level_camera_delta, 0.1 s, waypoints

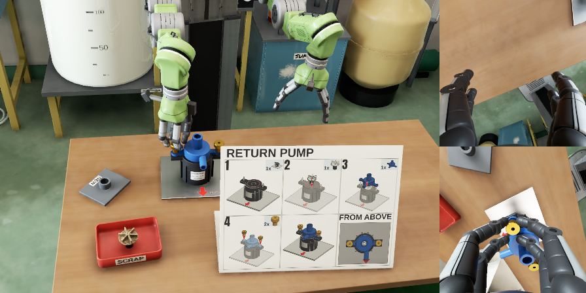R -72 835 980, 0 100 0, 31 0 95, 12, tips 18 -14 147, 18 14 147, -18 13 147, -18 -14 147. L 286 847 1158, -10 99 -6, -96 -8 26, 126, tips 18 74 147, 18 -74 147, -18 -74 147, -18 74 147. Base. Camera 1833, 3 65 76, 100 -5 0

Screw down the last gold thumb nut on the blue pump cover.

R500504500500440500501t500499500i500500500m500500500r500500500 L501501500 B500500500
